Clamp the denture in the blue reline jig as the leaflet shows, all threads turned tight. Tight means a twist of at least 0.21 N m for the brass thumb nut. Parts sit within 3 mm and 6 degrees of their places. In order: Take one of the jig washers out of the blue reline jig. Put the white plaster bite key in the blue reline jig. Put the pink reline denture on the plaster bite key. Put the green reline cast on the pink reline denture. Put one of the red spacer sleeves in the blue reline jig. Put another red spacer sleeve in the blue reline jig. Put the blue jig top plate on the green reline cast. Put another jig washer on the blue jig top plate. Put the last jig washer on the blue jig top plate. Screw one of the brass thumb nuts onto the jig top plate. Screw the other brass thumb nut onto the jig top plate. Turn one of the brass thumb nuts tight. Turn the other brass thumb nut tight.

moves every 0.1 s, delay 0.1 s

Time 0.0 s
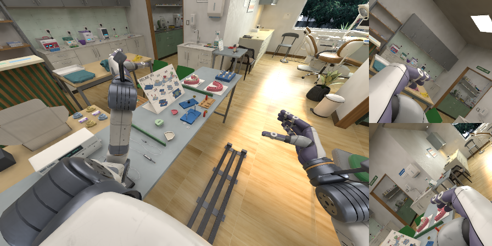C544 R576570322436504577575483564096t515488623i521606624m504606625r487607622l472604602e604621204 L451538382535501594589530467096t515512623i521394624m504394625r487393622l472396602e431623310 E534543

hold
B501500501
B504500505
B507500510
B511500516
B515500521
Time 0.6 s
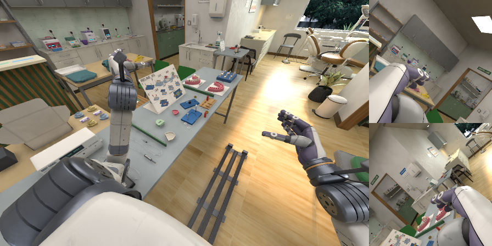C544 R576570322436503577575483564096t515488623i521606624m504606625r487607622l472604602e604621204 L452538382535501594589530467096t515512623i521394624m504394625r487393622l472396602e431623311 E534543

B520499526
B524499530
B528498535
B531497539
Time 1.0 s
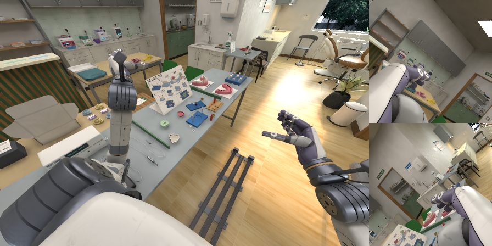C544 R576570322436503577575483564096t515488623i521606624m504606625r487607622l472604602e604621204 L452538382535501594589530467096t515512623i521394624m504394625r487393622l472396602e431623310 E534543

B535496543
B540494548
B544492552
B548489555
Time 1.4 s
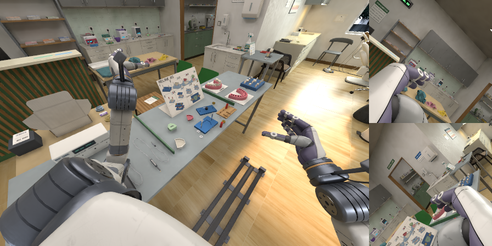C544 R576570322436503577575483564096t515488623i521606624m504606625r487607622l472604602e606621208 L452538382535501594589530466096t515512623i521394624m504394625r487393622l472396602e431623311 E534543

B551486558
B554483561
B556479563
B558475566
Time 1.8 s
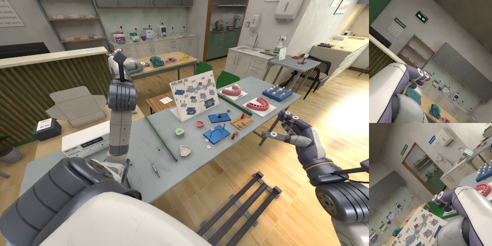C544 R576570322436503577575483564096t515488623i521606624m504606625r487607622l472604602e604621204 L452538382535501594589530466096t515512623i521394624m504394625r487393622l472396602e431623310 E534543

B559472568
B561467570
B561462571
B560458572
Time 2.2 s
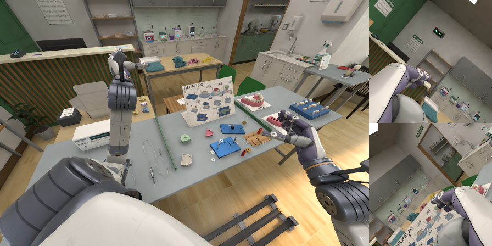C544 R576570322436503577575483564096t515488623i521606624m504606625r487607622l472604602e604621204 L452538382535501594589530466096t515512623i521394624m504394625r487393622l472396602e431623310 E534543

B558455572
B555452572
B552448572
B549446572
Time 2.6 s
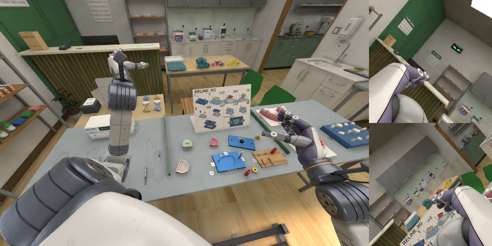C544 R576570322436503577575483564096t515488623i521606624m504606625r487607622l472604602e603621204 L451538382535501594589530466096t515512623i521394624m504394625r487393622l472396602e430623310 E534543

B546445571
B541444569
B536444568
B531445566
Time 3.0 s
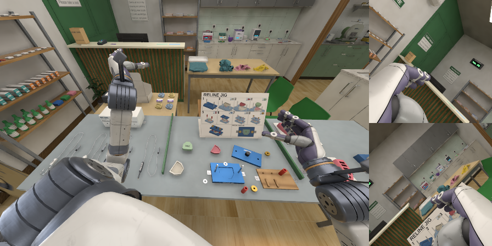C544 R576570322436503577575483564096t515488623i521606624m504606625r487607622l472604602e603621204 L451538382535501594589530466096t515512623i521394624m504394625r487393622l472396602e430623310 E534543

B527447563
B524448561
B520450558
B515454555
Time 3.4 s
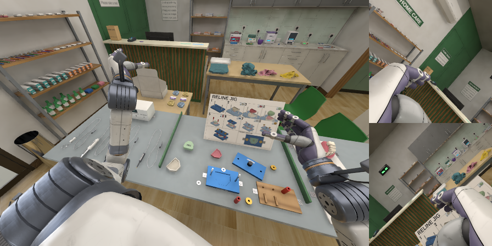C544 R576570322436503577575483564096t515488623i521606624m504606625r487607622l472604602e604621204 L451538382535501594589530466096t515512623i521394624m504394625r487393622l472396602e431623310 E534543

B512458551
B510461547
B507465543
B505469539
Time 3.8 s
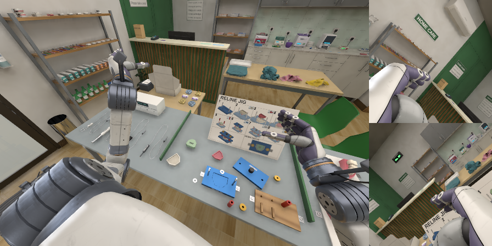C544 R576570322436503577575483564096t515488623i521606624m504606625r487607622l472604602e605621205 L451538382535501594589530467096t515512623i521394624m504394625r487393622l472396602e431623308 E534543

B504473534
B503477529
B501481525
B501485520
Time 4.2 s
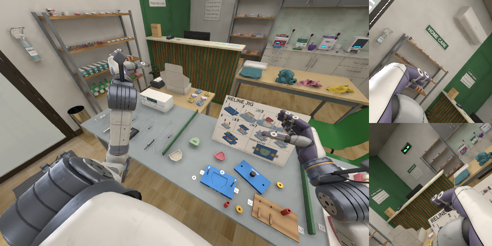C544 R576570322436503577575483564096t515488623i521606624m504606625r487607622l472604602e603621204 L451538382535501594589530467096t515512623i521394624m504394625r487393622l472396602e430623310 E534543

B501489515
B500493510
hold
hold
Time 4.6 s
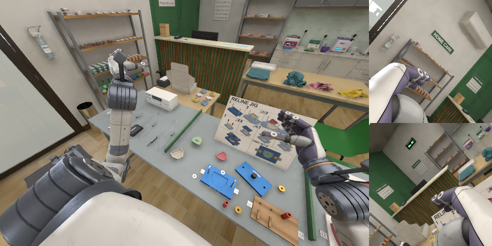C544 R576570322436503577575483564096t515488623i521606624m504606625r487607622l472604602e603621204 L451538382535501594589530467096t515512623i521394624m504394625r487393622l472396602e430623310 E534543

hold
E488504
E461513
E428523
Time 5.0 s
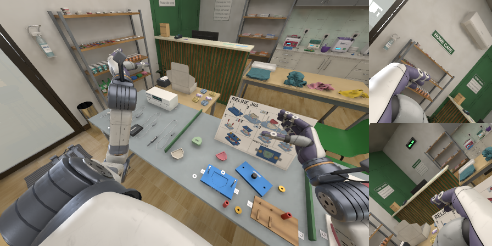C544 R575570323435504576575483564096t515488623i521606624m504606625r487607622l472604602e604621205 L450538381534501594590530467096t515512623i521394624m504394625r487393622l472396602e430623309 E533544

E402532
E394534
E406530
E437520
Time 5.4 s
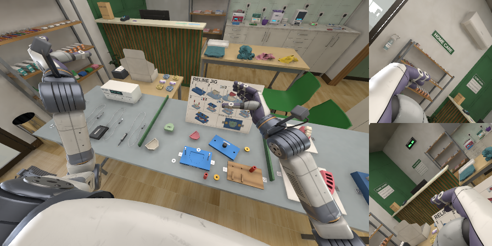C551 R537568345413503548547483587096t515488623i521606624m504606625r487607622l472604602e606619244 L400536355499501600595530501096t515512623i521394624m504394625r487393622l472396602e407620281 E513550

hold
hold
hold
hold
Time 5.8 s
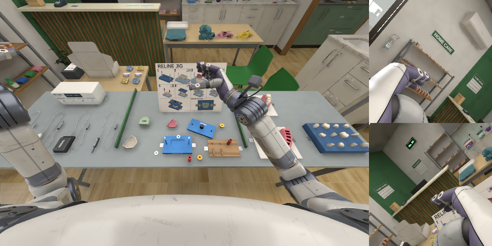C555 R512567351404503529528483595096t515488623i521606624m504606625r487607622l472604602e601617267 L376534332477501597593530521096t515512623i521394624m504394625r487393622l472396602e398619261 E500554

hold
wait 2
R500496500e500496500 L500496500e500496500
R500489500e500489500 L500489500e500489500
R500481500e500482501 L500481500e499481501
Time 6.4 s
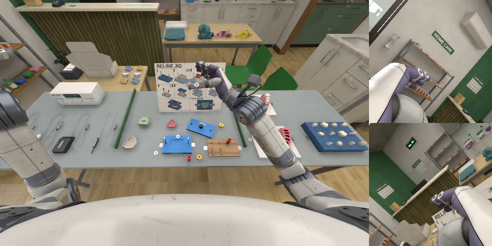C555 R512566351404504528527483595096t515488623i521606624m504606625r487607622l472604602e601618268 L376534331477501597593530522096t515512623i521394624m504394625r487393622l472396602e398620260 E500554

R500475500e500478503 L500475500e498476504
R500473500e500477503 L500473500e498475505
R500476500e500478501 L500477500e499477502
R500479500e500479499 L500480500e500479499
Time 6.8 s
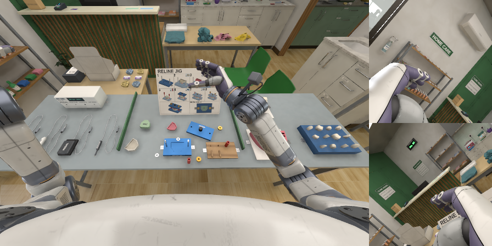C555 R512565351404503528527483595096t515488623i521606624m504606625r487607622l472604602e601618269 L376533331477501597593530522096t515512623i521394624m504394625r487393622l472396602e397619262 E500554

R500483500e500480497 L500483500e502482495
R500490500e500485495 L500489499e504488494
hold
hold
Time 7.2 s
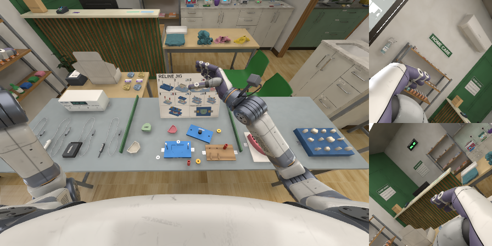C555 R512566351404504528527483595096t515488623i521606624m504606625r487607622l472604602e601617268 L376534331477501597593530522096t515512623i521394624m504394625r487393622l472396602e398619260 E500554

L500500501
hold
hold
R500499499
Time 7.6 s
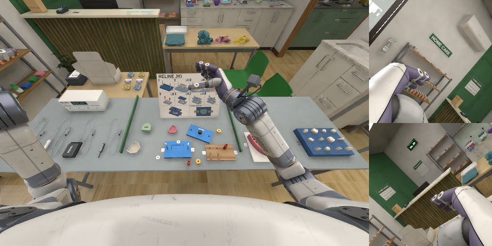C555 R512567351404504528527483595096t515488623i521606624m504606625r487607622l472604602e601617267 L376535331477501597593530522096t515512623i521394624m504394625r487393622l472396602e398619260 E500554

Rr500498500
Ri501500500m501500500r500475500l501490505
Ri502500500m502500500r501445484l504460505
Ri502500500r502442458l507438483
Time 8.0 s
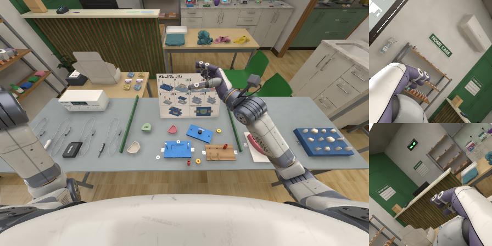C555 R512567351404503528527483595096t515488623i522605624m505606625r487589622l473597606e600617268 L376534331477501597593530522096t515512623i521394624m504394625r487393622l472396602e398619260 E500554

Rr502464448l506450456
Rr501489464l503478457
Rr501499485l500499478
Rl500500494
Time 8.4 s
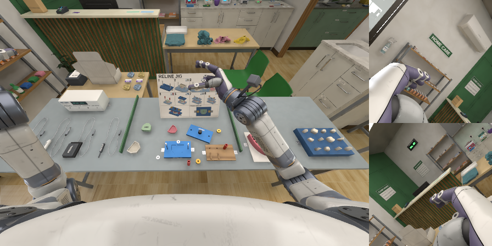C555 R512567351404503528527483595096t515488623i523606624m506606625r490540571l479538569e600617268 L376534331477501597593530522096t515512623i521394624m504394625r487393622l472396602e398619260 E500554

Rl501500498
Rr500500499l501500498 Li499500500m500508500r500503501
Li497500500m500530494r500525500l501510505
Rl500500498 Li495500500m501552474r501555484l504540505
Li495500500m502550454r502558458l507562483
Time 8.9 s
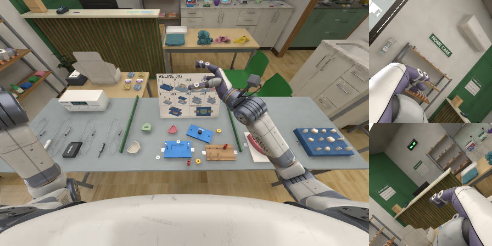C555 R512567351404503528527483595096t515488623i523606624m506606625r490540566l479539561e600617268 L376534331477501597593530522091t515512623i519394624m504417622r487411623l473403606e398619260 E500554

Rl500500499 Lm502528458r502536448l506550456
Lr501511463l503522457
Ll500501478
Ll500500494
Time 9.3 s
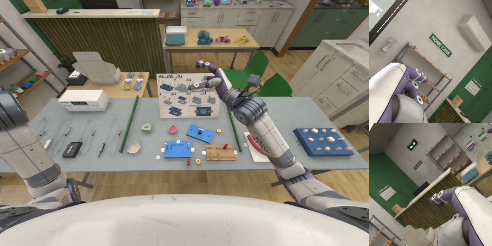C555 R512567351404503528527483595096t515488623i523606624m506606625r490540566l479539560e600617268 L376534331477501597593530522072t515512623i515395624m506456575r490460568l479462565e398619260 E500554

Ll501500498
Ll501500498
R500503500500500498500 Ll501500498
R501507500500500495500e503499499 Ll500500498
R502512501501500492500e504499497
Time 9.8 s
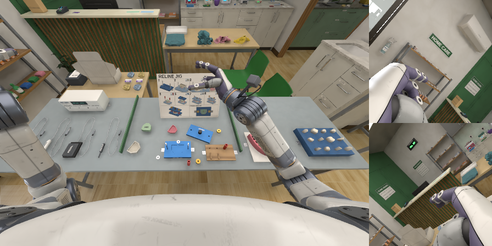C555 R512567351404505528527483595096t515488623i523606624m506606625r490540566l479539560e601617268 L376534331477501597593530522072t515512623i515395624m506456575r490460566l479462561e398619260 E500554

R503518501501499489500e505498496
R504524501502498485500e508497495 Ll500499499
R505528500502498482500e509496494
R507531498503497480500e510495493
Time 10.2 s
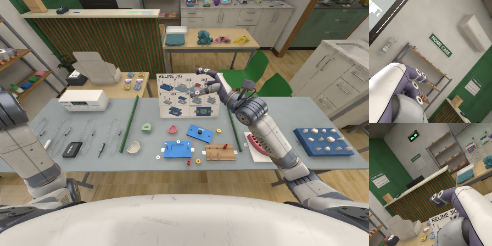C555 R513576351406522527522476595096t515488623i523606624m506606625r490540566l479539560e603616266 L376534331477501597593530522072t515512623i515395624m506456575r490460566l478461560e398619260 E500554

R508535496503495477500e512495493
R510538494503493476500e513494493
R512538492504491475500e513493492
R514538490505488475500e513492491
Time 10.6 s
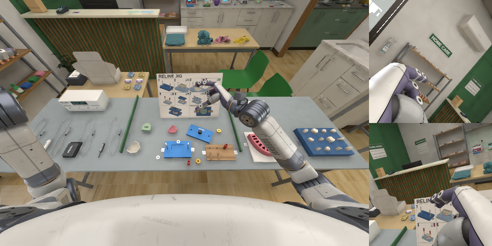C555 R517592349416551521505468595096t515488623i523606624m506606625r490540566l479539560e608614263 L376534331477501597593530522072t515512623i515395624m506456575r490460566l478461560e398619260 E500554

R515537488505487475500e513491492
R516537486505485476500e513491492
R517534485506484477500e513491492
R517531485506483479500e512491492
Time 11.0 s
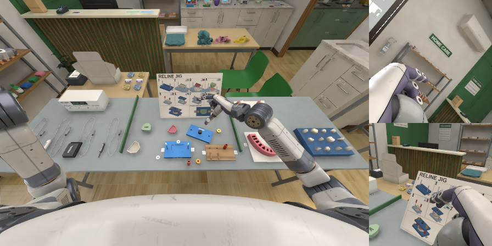C555 R524609343436576511474465590096t515488623i523606624m506606625r490540566l479539560e613611259 L376534331477501597593530522072t515512623i515395624m506456575r490460566l478461560e398619260 E500554

R517528484506482481500e511491493
R516524485505483484500e510492493
R515519486505484487500e510492494
R513516487505485489500e509492495
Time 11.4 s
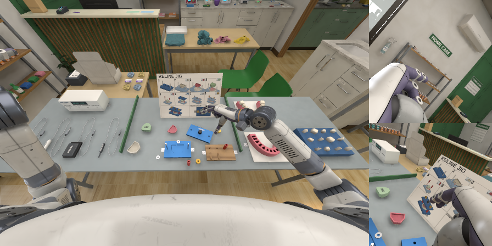C555 R532621336455589504445469577096t515488623i523606624m506606625r490540566l479539560e618608255 L376534331477501597593530522072t515512623i515395624m506456575r490460566l478461560e398619260 E500554

R512513488505486491500e507493495
R510510490504488493500e505495496
R508507493503491495500
R505505495502495497500
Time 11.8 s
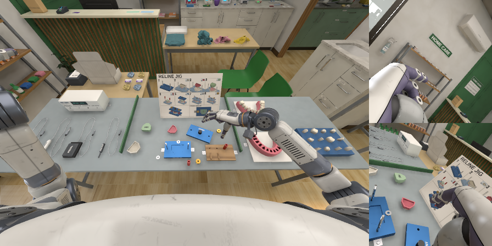C555 R537626331466594503428472563096t515488623i523606624m506606625r490540566l479539560e621605253 L376534331477501597593530522072t515512623i515395624m506456575r490460566l478461560e398619260 E500554

R502503498500497498500
hold
R500500500500500500500
hold
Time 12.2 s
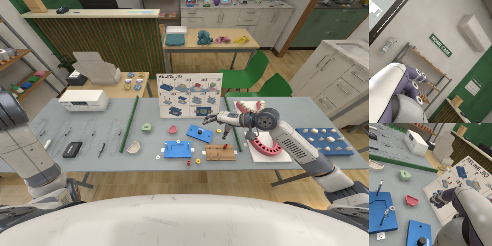C555 R538627330468595502425473560096t515488623i523606624m506606625r490540566l479539560e622604253 L376534331477501597593530522072t515512623i515395624m506456575r490460566l478461560e398619260 E500554

hold
hold
hold
L502502504498501501500
L509508511495503502500
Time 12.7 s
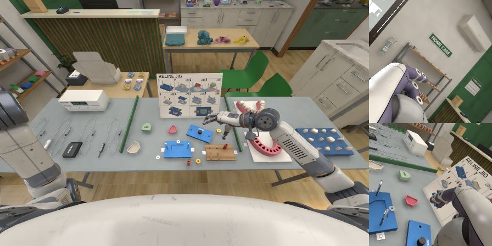C555 R538627330468595503425473560096t515488623i523606624m506606625r490540566l479539560e622604253 L376534331477501597593530522072t515512623i515395624m506456575r490460566l478461560e398619260 E500554

L519516521490506505500e503502500
L529526530484510508500e506504500
L540535537480514511500e506504498
L552545541476518514500e507505498
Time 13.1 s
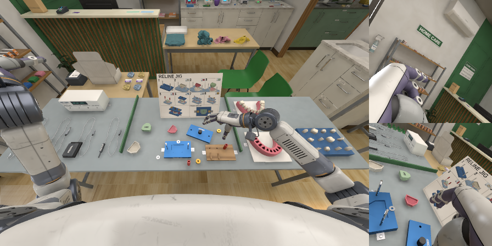C555 R538627330468595503425473560096t515488623i523606624m506606625r490540566l479539560e622604253 L385543341487517598591541505072t515512623i515395624m506456575r490460566l478461560e399620260 E500554

L563554540473521517500e508506498
L574564536472524519500e509506497
L583571529472528522500e509506495
L588575518473531523500e509507495
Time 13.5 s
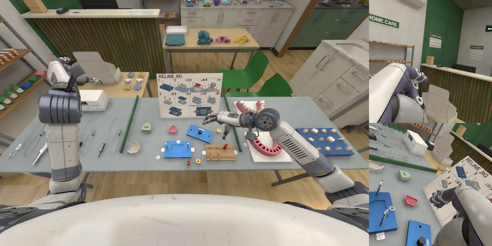C555 R538627330468595503425473560096t515488623i523606624m506606625r490540566l479539560e622604253 L410565355505547588577555467072t515512623i515395624m506456575r490460566l478461560e403622259 E500554

L592578506474534524500e509507495
L590576492478535524500e509506494
L587573481481535522500e508506493
L581568472484535520500e508505494
